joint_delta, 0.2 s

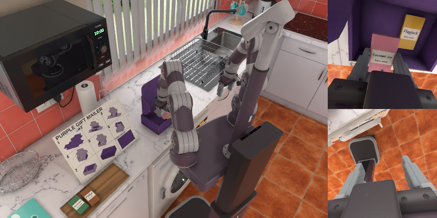R joints 31 -6 17 134 2 30 -32, 275 -312 1181, 7 -2 -100, -1 -100 2, 80. L joints -26 50 5 94 -2 27 38, 473 -7 1031, 7 -1 -100, 19 -98 3, 49. Torso joints 879. Base. Camera -424 696 2137, 57 -45 -69, -61 -79 2

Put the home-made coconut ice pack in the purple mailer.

R501500500500501501499500 L464598461361511595527494 B500500500
